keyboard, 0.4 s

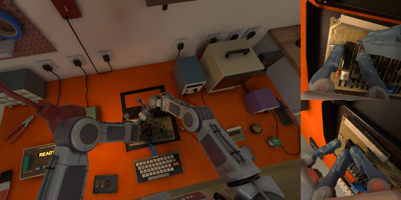R -70 746 160, -54 71 -45, 43 70 57, 0. L -91 753 125, -4 95 32, 99 0 12, 24. Base. Camera 787, 0 93 37, 100 0 0

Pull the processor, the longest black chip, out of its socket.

R> a18 f13 s4 L> f3
